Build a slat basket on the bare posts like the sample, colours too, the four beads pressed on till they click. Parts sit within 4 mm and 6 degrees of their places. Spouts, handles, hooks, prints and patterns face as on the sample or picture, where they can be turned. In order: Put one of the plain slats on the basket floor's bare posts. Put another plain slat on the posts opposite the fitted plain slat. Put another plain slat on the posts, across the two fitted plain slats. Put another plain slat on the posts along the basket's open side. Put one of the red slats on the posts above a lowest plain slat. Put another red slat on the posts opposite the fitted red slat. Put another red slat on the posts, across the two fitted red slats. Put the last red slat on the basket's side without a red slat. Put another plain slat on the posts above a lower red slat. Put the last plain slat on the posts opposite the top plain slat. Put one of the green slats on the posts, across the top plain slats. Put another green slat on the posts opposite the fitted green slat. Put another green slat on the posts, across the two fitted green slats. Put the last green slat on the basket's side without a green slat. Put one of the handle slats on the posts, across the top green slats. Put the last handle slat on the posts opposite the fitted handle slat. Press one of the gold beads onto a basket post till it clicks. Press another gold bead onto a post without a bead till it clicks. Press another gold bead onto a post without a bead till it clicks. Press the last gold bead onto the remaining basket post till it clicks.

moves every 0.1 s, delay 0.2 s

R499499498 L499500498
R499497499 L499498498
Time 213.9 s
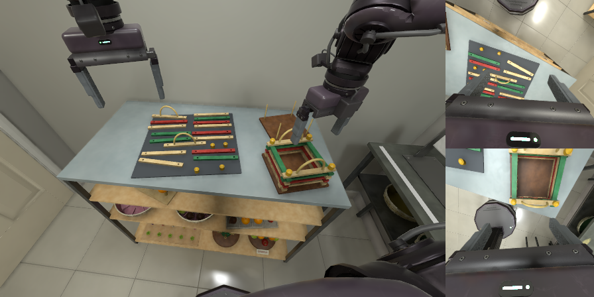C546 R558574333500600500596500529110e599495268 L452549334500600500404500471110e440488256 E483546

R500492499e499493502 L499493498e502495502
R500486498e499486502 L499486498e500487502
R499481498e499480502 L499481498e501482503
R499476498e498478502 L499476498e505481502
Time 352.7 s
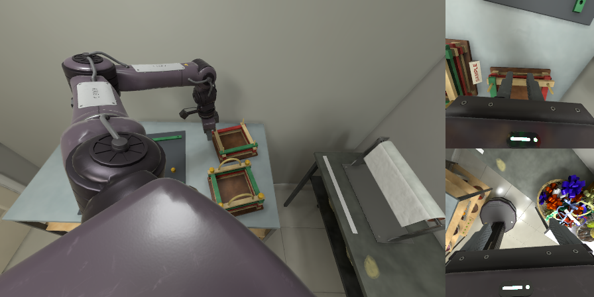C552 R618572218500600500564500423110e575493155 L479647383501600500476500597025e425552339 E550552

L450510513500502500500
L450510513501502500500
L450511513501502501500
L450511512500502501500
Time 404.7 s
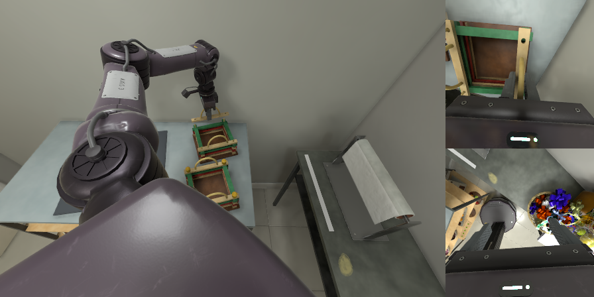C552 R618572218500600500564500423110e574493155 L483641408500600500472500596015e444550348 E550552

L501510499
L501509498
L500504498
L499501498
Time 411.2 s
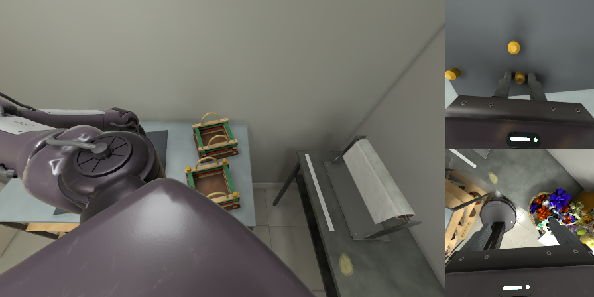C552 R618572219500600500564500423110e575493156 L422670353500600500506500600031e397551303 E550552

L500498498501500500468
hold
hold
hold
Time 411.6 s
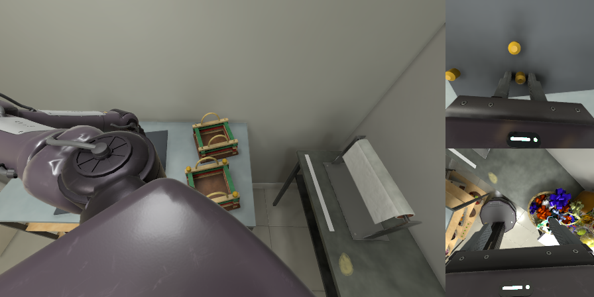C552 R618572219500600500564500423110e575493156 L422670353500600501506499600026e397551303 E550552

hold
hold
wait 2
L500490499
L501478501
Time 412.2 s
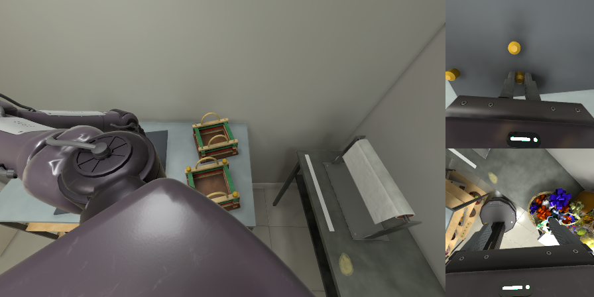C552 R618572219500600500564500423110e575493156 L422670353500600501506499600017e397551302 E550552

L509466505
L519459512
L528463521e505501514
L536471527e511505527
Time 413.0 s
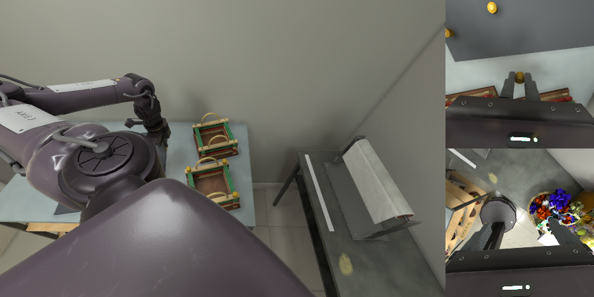C552 R618572219500600500564500423110e575493156 L443646369500600500506500600017e402550314 E550552

L542485531
L543485531
L543485531
L542485531
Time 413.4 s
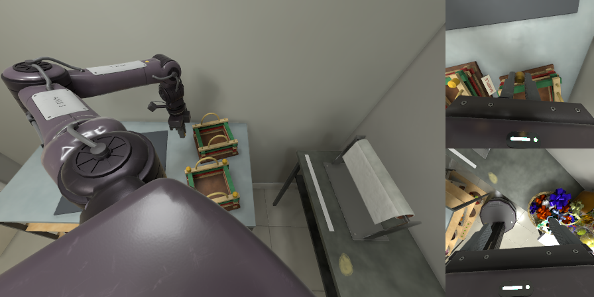C552 R618572219500600500564500423110e575493156 L462640384500600500506500600017e415550331 E550552

L542486531
L542486531
L542488531500501500500e552495526
Re502499502 L543490530e559488522
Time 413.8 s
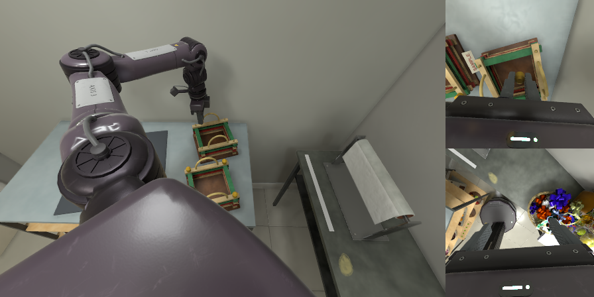C552 R618572218500600500564500423110e575493155 L480634398500600500506500600017e433551344 E550552

L543494531e565487517
L539500530e568491511
L525518519e552501505
L509531508
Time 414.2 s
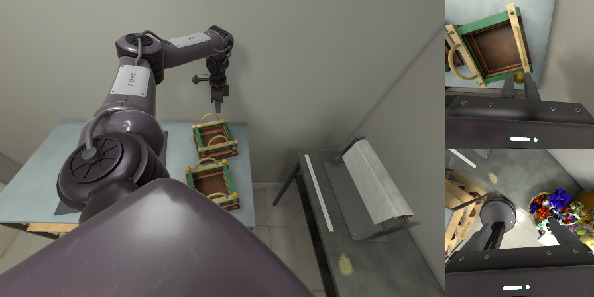C552 R618572218500600500564500423110e575494155 L499632412500600499507501600017e461546352 E550552

L499531500
L497520498
L498509498
hold
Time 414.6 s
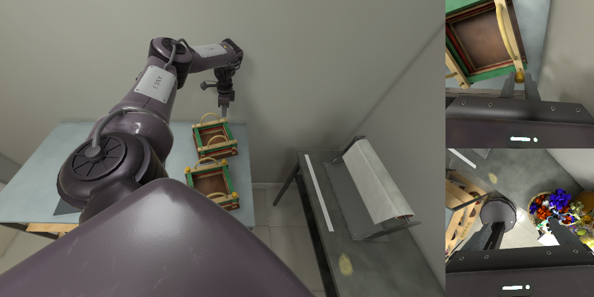C552 R617572218500600500564500423110e574494155 L501644415500600500507500600017e468551352 E550552

hold
hold
L500502497
L501505497
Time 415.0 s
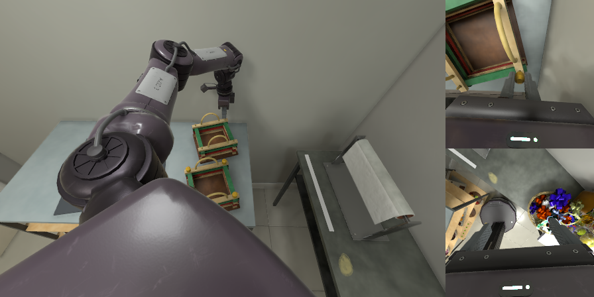C552 R618572218500600500564500423110e574493155 L501645415500600500507500600017e468551352 E550552

L501506498
L500505498
L499505498
L500505498
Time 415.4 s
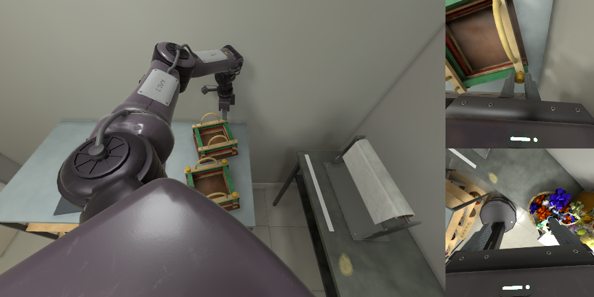C552 R618572218500600500564500423110e574493155 L502648415500600500507500600017e469553352 E550552

L500506498
L500506498
L500509498
L500512498500500500500
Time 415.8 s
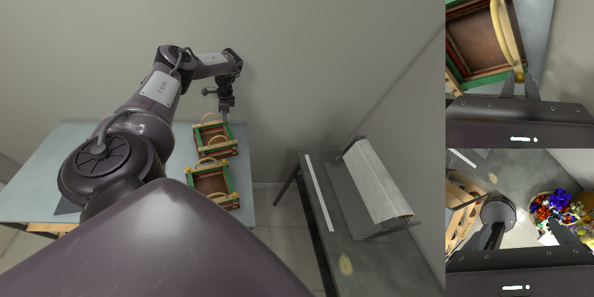C552 R618572218500600500564500423110e575494156 L502649415500600500506500600017e470554352 E550552

L500515498
L500518498
L500520498
L499520498
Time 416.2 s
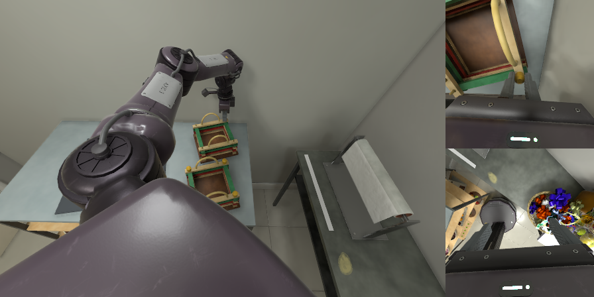C552 R618572219500600500564500423110e575494157 L502650417500600502506498600018e471555354 E550552

L499518498
hold
hold
hold
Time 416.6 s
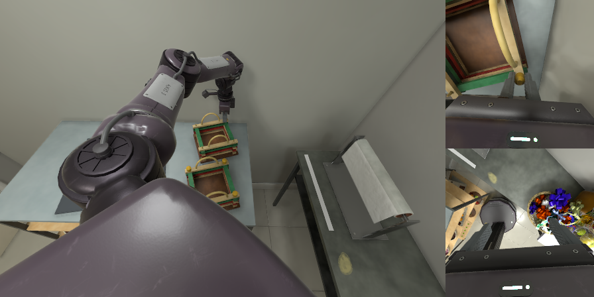C552 R618572219500600500564500423110e575494158 L502651417500600501506499600017e472556354 E550552

L499512498
L499508498
L499503498
L499499498
L499498498
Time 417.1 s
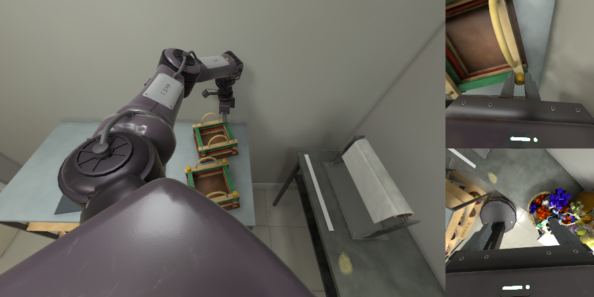C552 R618572219500600500564500423110e575493157 L502651416500600501506499600017e471555353 E550552

hold
hold
hold
L500496498
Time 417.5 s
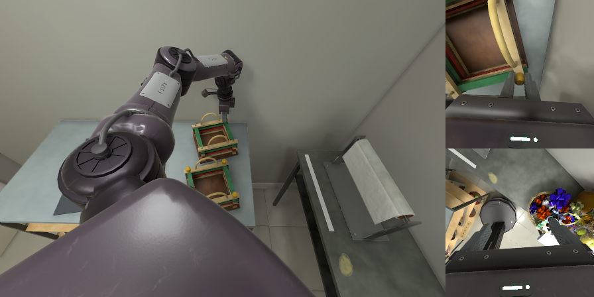C552 R618572218500600500564500423110e574493155 L502651415500600500506500600017e470555352 E550552

L500493498
hold
hold
hold
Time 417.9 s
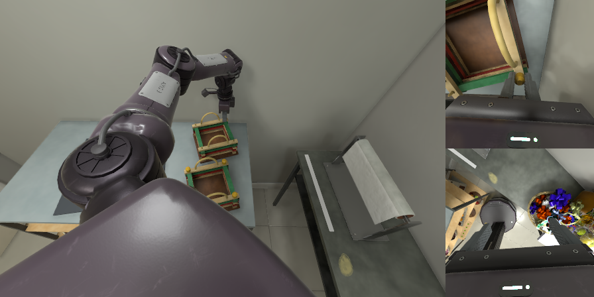C552 R618572218500600500564500423110e574493155 L502650415500600501506499600017e468554351 E550552

hold
L499499497
L499502497499500501515
hold
L499499496
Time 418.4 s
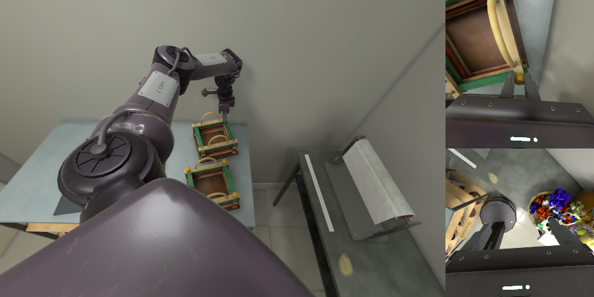C552 R618572218500600500564500423110e574493155 L502650415501600501506499600017e470554352 E550552

hold
L498498497500500500500
L499499498
L500498498
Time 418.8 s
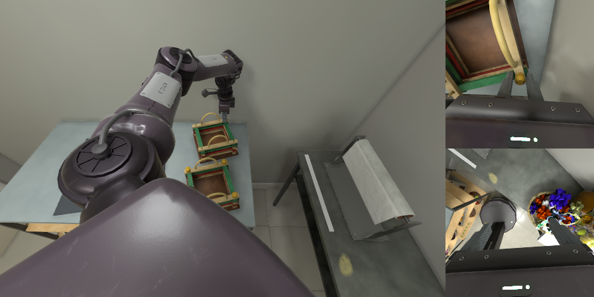C552 R618572218500600500564500423110e574493155 L502651414500600500506500600032e470555352 E550552

L500491498
L499480498
L498464497
L494455494
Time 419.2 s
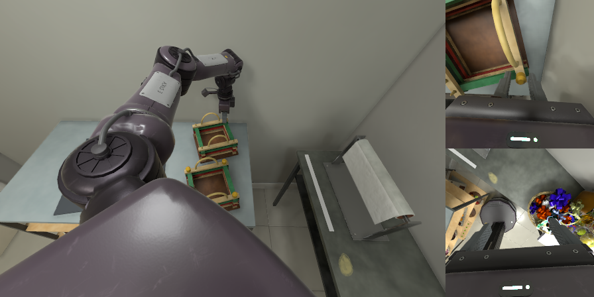C552 R618572218500600500564500423110e574493155 L502648414500600500506500600032e468552352 E550552

L479463485
L464478474e446487492
L457492469
L455501468
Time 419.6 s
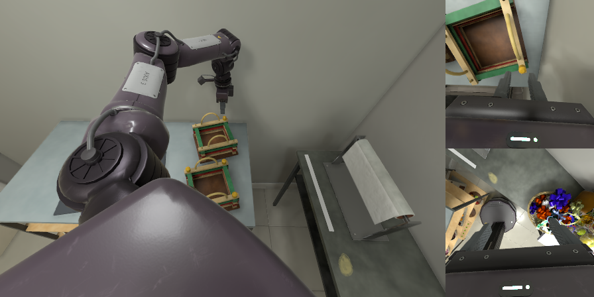C552 R617572218500600500564500423110e574493155 L495632410500600501506499600032e450545350 E550552

L455506469
L457507469
L458508469
L457510469
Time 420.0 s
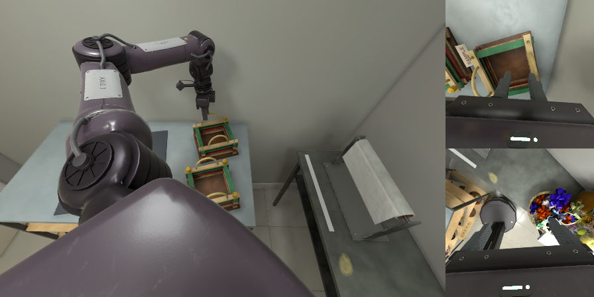C552 R618572218500600500564500423110e575493155 L476633397500600500506499600032e427549340 E550552

L457511468
L457512468e468506468
L456512470e471496467
L456512470e474488466
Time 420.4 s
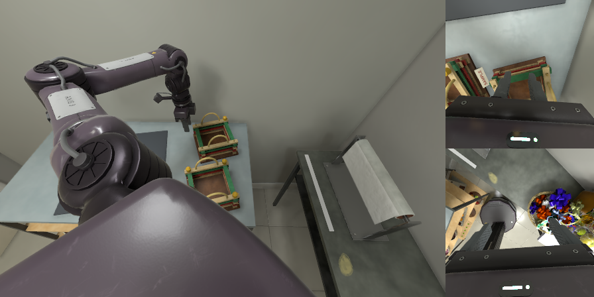C552 R618572218500600500564500423110e575493155 L457638383500600500506500600032e410554326 E550552

Re501499502 L457512470e479482468
L458513470
L458514470
L458514470
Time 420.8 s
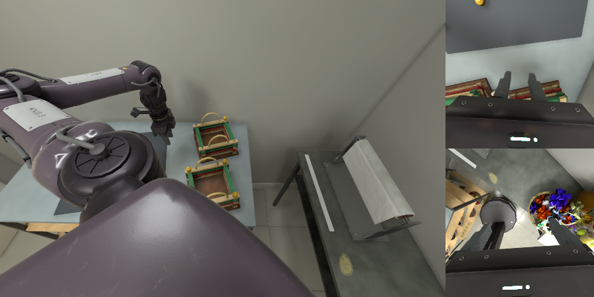C552 R618572219500600500564500423110e575493156 L438644371500600500506500600032e400548310 E550552

L457516469500499500500e488494467
L459517471e491498470
L464519474e494499477
L470520478e497500486
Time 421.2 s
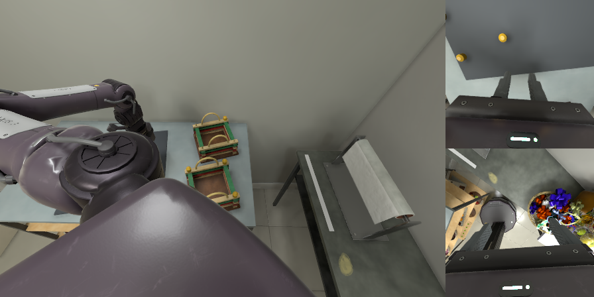C552 R618572219500600500564500423110e575494156 L419652357500600500506500600032e395545296 E550552

L482518487e498502493
L493514495
L499507498
L500501499
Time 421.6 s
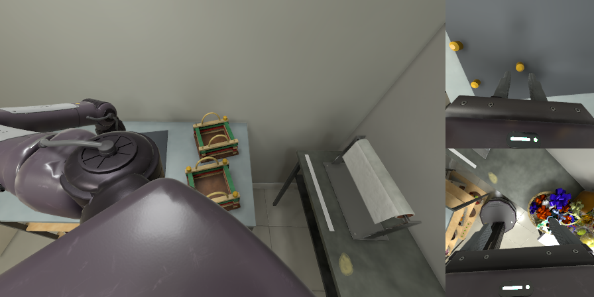C552 R618572219500600500564500423110e576493156 L408660350500600500506500600032e394546293 E550552

hold
hold
L499510499
L499520500
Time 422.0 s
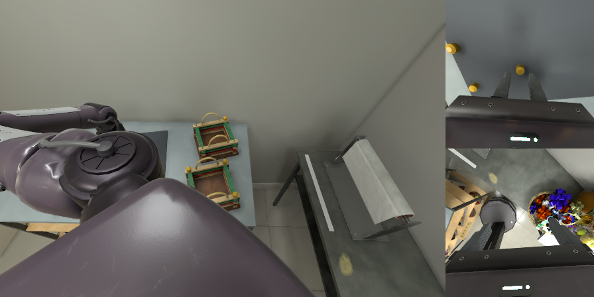C552 R618572219500600500564500423110e575493156 L408661350500600500506500600032e394546293 E550552

L500520501
L500516500
L500508498
L500501498
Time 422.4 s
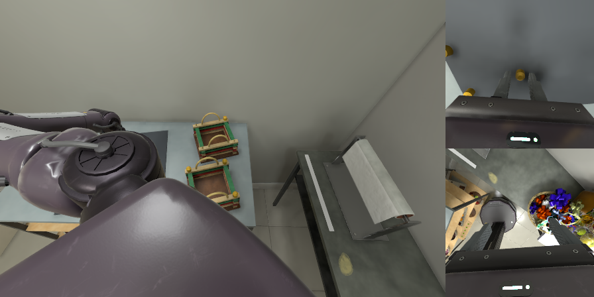C552 R618572219500600500564500423110e576493156 L408669350500600500506500600032e395549297 E550552

L500499498
L500499499500500500468
hold
hold
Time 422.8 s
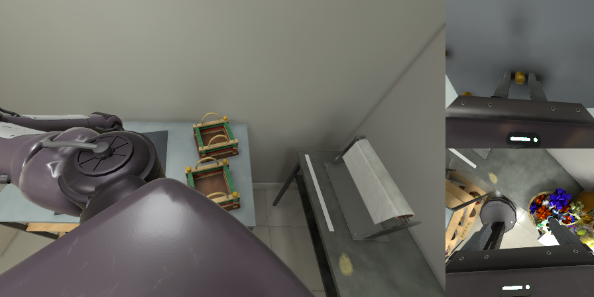C552 R618572219500600500564500423110e575493156 L408670350500600500506500600032e395550298 E550552

hold
hold
hold
hold
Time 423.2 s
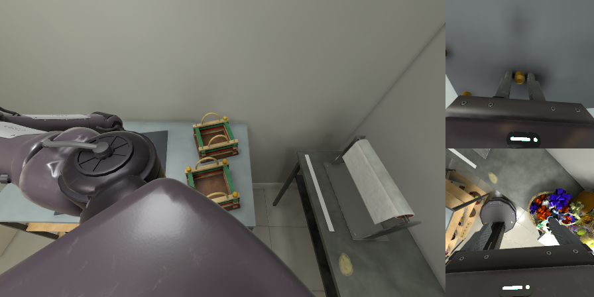C552 R618572219500600500564500423110e575493156 L408670350500600500506500600018e395550297 E550552

hold
L500489499
L502476500e497493488
L506463504
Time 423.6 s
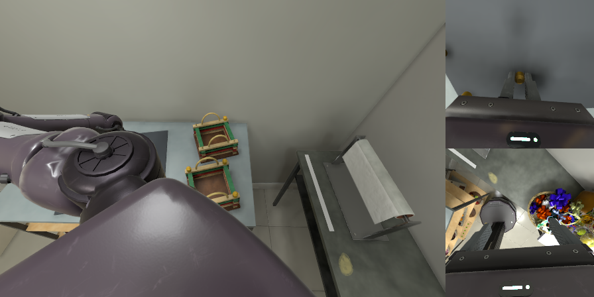C552 R618572219500600500564500423110e576493156 L408668351500600500506500600017e395549297 E550552

L512454509
L521454515
L530460521
L538470525
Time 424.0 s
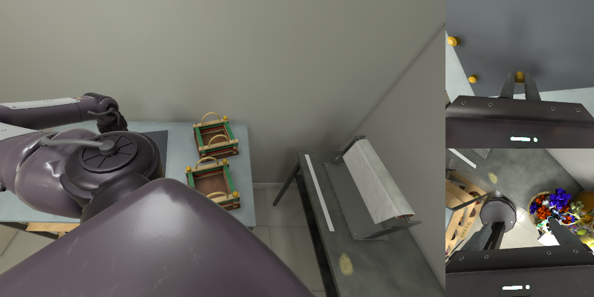C552 R618572219500600500564500423110e575493157 L414650355500600500505500600017e395543294 E550552

L542478527
L546485525e515495538
L549490522e517494538
L551492520e520498538
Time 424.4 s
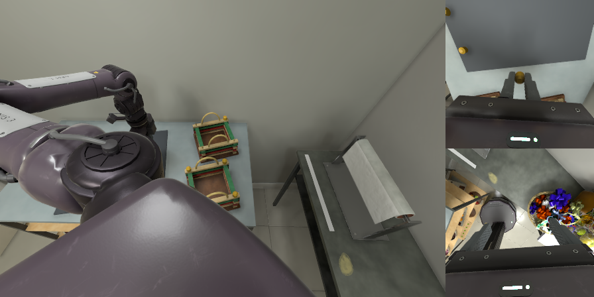C552 R618572219500600500564500423110e575493156 L432639367500600500505500600017e399541307 E550552

L551491520e522503537
L551492517
L552492516
L552492513501501500500
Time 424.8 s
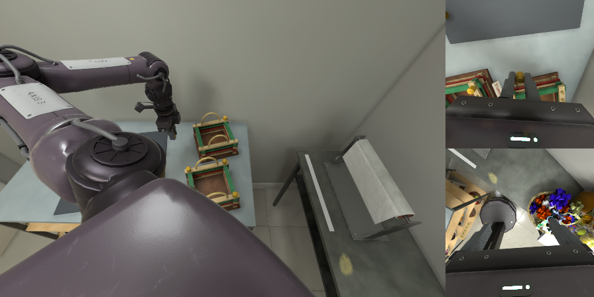C552 R618572219500600500564500423110e575493156 L454636376500600500505500600017e409543323 E550552

L550492509
L537494504
L521496501
L514497500
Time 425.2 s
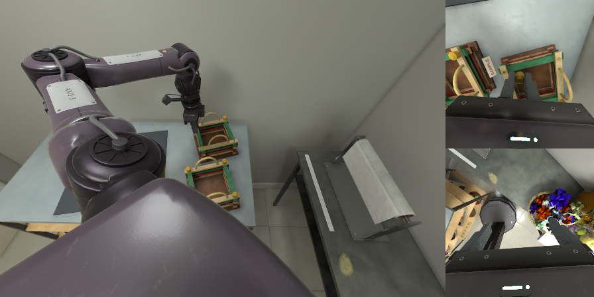C552 R618572218500600500564500423110e575493155 L475633380500600500506500600017e419549335 E550552

L513497499
L515498500
L516498500
Re501499501 L516498500e513499509
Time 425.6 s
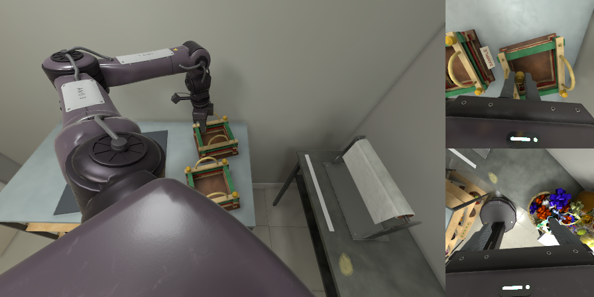C552 R618572218500600500564500423110e575493156 L482633381500600500506500600017e424551338 E550552

L527496499e520496513
Re502499502 L544494499e535494520
L553496497e543493521
Re502499501 L555499494e545490518
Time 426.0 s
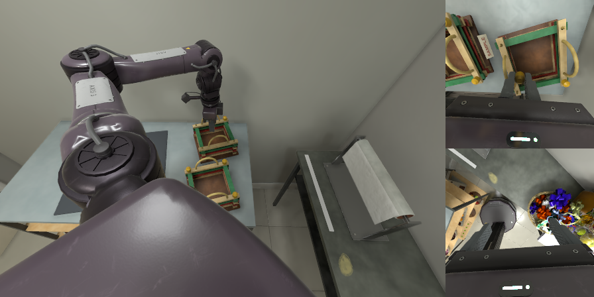C552 R618572218500600500564500423110e575493155 L495632381500600500506500600017e434550344 E550552

L541513494e537489512
L520529497e525497507
L505531498
L499524498
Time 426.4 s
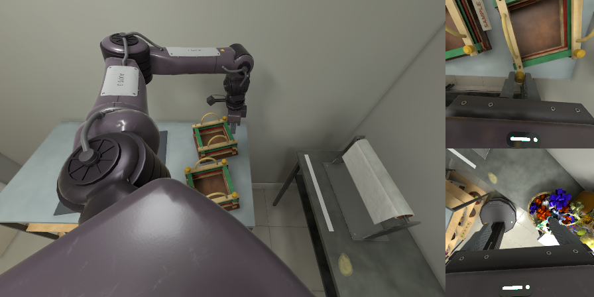C552 R617572218499600500564500423110e574493155 L511638380499600501506500600017e448546350 E550552

L498513499
L499504499
hold
hold
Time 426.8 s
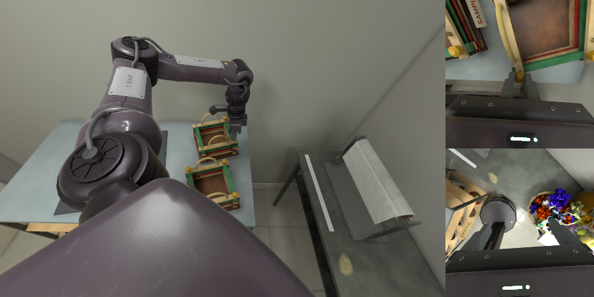C552 R618572218500600500564500423110e575494155 L512645380500600500506500600017e450549350 E550552

L500502499
L501505499
L501506499499500500500
L500506499
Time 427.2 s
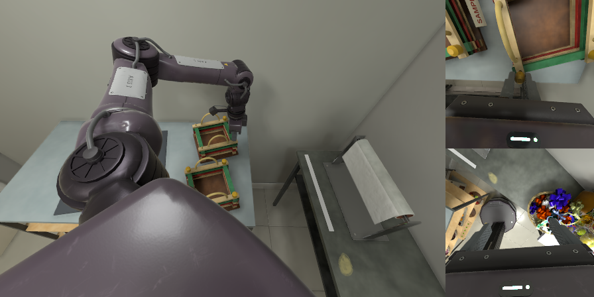C552 R618572218500600500564500423110e574493155 L512646380500600500506500600017e450549350 E550552

L499506499
L499505499
L500505499
L500506499
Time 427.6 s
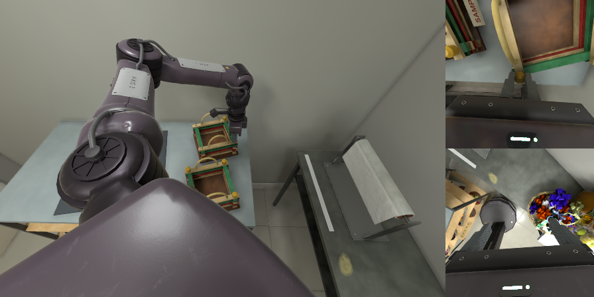C552 R618572218500600500564500423110e575493155 L512649380500600499506501600017e451550350 E550552

L499508499
L499511499
L499514499500500500500
L499517499
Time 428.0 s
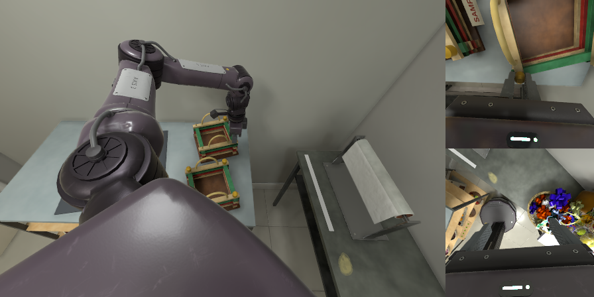C552 R618572219500600500564500423110e575494157 L513650381500600500506500600017e452550352 E550552

L500518499
L499518499
L499516499
hold
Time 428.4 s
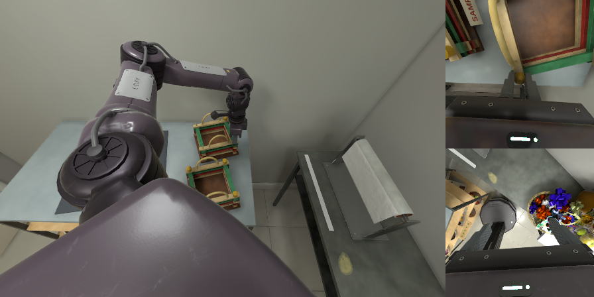C552 R618572219500600500564500423110e576494157 L513651381500600501506499600018e454551352 E550552

L498515499
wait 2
L498511499
L499508499
L499503499
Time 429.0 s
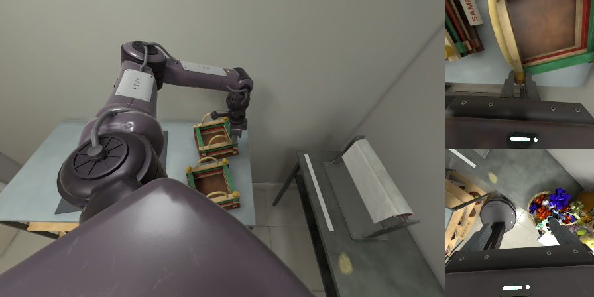C552 R618572219500600500564500423110e576494157 L513651381500600500506500600017e453551352 E550552

L499499498
L499498498
hold
hold
